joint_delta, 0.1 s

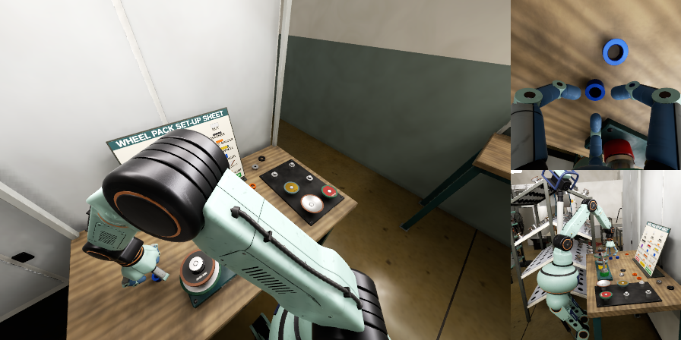R joints -40 35 100 -7 39 133, 380 330 891, 0 1 -100, 4 -100 -1, 48, tips 0 -32 133, 28 16 133, -28 16 132. Torso joints 281. Base. Head -36 44. Camera 39 161 1536, 58 -43 -69, -59 -80 0

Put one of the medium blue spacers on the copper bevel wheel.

R501509503498486503501t500500501i500500500m500500499 B500500500
